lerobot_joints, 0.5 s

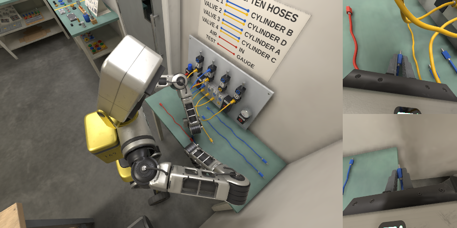R joints 87 33 -136 124 52 -106 -4, 320 -302 84, 25 -74 -62, -95 -32 0, 15. L joints 79 -5 -134 79 73 -97 -10, 397 137 16, 20 76 -62, 97 -26 0, 15. Torso joints 465. Base. Camera 110 -379 986, 16 51 -84, 93 -37 -5
{"right_j1.pos": 87.0, "right_j2.pos": 32.8, "right_j3.pos": -136.1, "right_j4.pos": 124.5, "right_j5.pos": 52.2, "right_j6.pos": -105.9, "right_j7.pos": -3.8, "right_grip.pos": 13, "left_j1.pos": 78.9, "left_j2.pos": -4.6, "left_j3.pos": -134.4, "left_j4.pos": 79.3, "left_j5.pos": 73.5, "left_j6.pos": -96.6, "left_j7.pos": -10.4, "left_grip.pos": 13, "t1.pos": 464.9, "forward.pos": 0.0, "left.pos": 0.0, "turn_left.pos": 0.0}

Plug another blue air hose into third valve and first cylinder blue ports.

{"right_j1.pos": 94.4, "right_j2.pos": 32.6, "right_j3.pos": -136.4, "right_j4.pos": 133.6, "right_j5.pos": 48.6, "right_j6.pos": -109.1, "right_j7.pos": -7.5, "right_grip.pos": 0, "left_j1.pos": 87.1, "left_j2.pos": -0.1, "left_j3.pos": -129.9, "left_j4.pos": 99.6, "left_j5.pos": 77.1, "left_j6.pos": -103.0, "left_j7.pos": -4.5, "left_grip.pos": 0, "t1.pos": 464.9, "forward.pos": 0.2, "left.pos": 0.1, "turn_left.pos": 0.0}
